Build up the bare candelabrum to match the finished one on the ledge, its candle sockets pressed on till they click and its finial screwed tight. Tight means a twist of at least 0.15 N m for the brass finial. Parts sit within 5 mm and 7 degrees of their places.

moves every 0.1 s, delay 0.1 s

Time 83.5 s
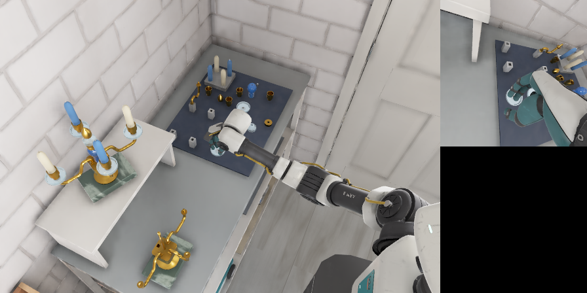C554 R493791456500598481446516583021t515529624i524565625m506565626r490540566l479539560e567748393

B503445524
B503446524
B503447524
B503447523
B503449523
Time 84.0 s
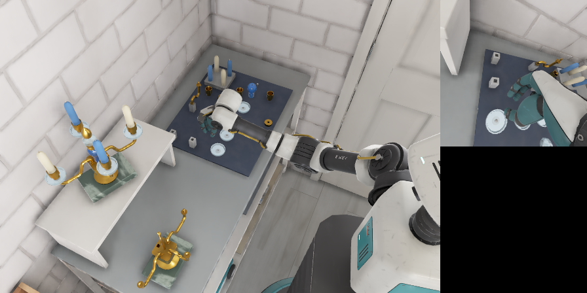C554 R485791476502598481439516578021t515529624i524565625m506565626r490540566l479539560e565748420

B502451522
B502452521
B502454520
B502458518
B502460517
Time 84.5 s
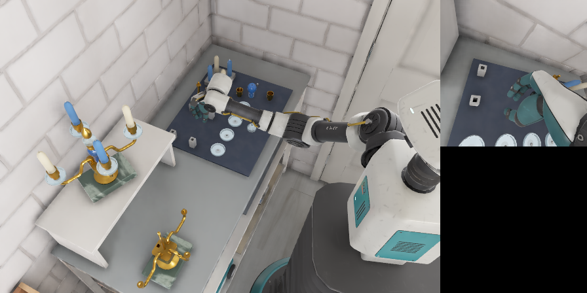C554 R477791493504598481433516572021t515529624i524565625m506565626r490540566l479539560e561748443

B502463516
B502467515
B502470514
B501473512
B501476510
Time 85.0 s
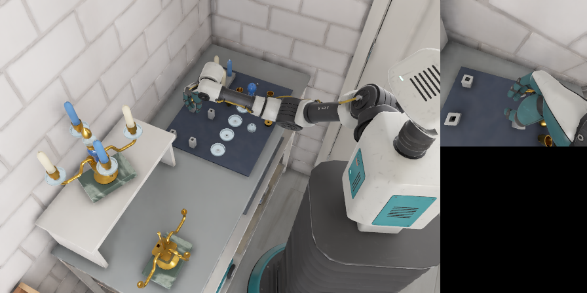C554 R470791505505598482429516568021t515529624i524565625m506565626r490540566l479539560e557748460

B501480509
B501484507
B500488505
B500492504
hold
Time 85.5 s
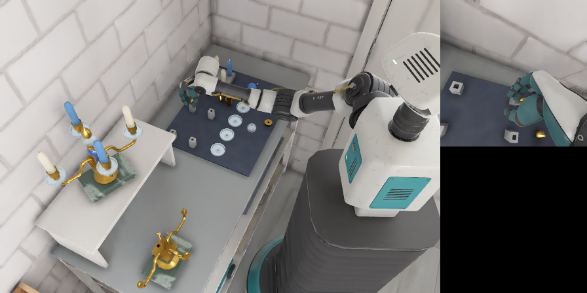C554 R466791512505598482427516566021t515529624i524565625m506565626r490540566l479539560e554748469

hold
R501497499
R502497504501497501500
R503496510502494502500
R505495515504492503500
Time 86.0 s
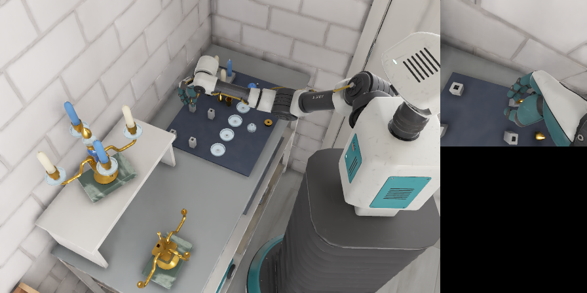C554 R466790512505598483425515565021t515529624i524565625m506565626r490540566l479539560e554748471

R505493517505490504500
R506492517506489505500
R506492517506488505500
R505495515506490504500
R503497512505492503500
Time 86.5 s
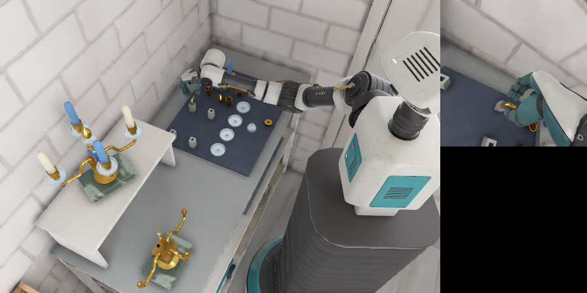C554 R467789521501600491415506553021t515529624i524565625m506565626r490540566l479539560e560746477

R503503507503495502500
R502506502
R501505499
hold
hold
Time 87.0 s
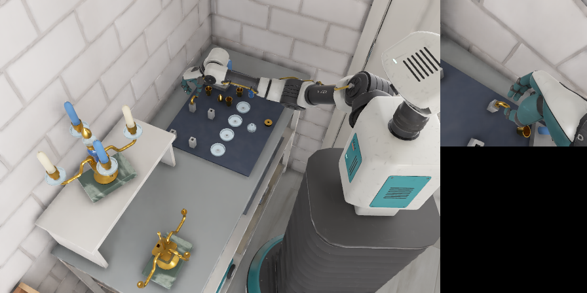C554 R468790526498600496410500544021t515529624i524565625m506565626r490540566l479539560e562746479

hold
R501503499
R500508499500499499500
R500514499
R500515499501499500500
R501513498
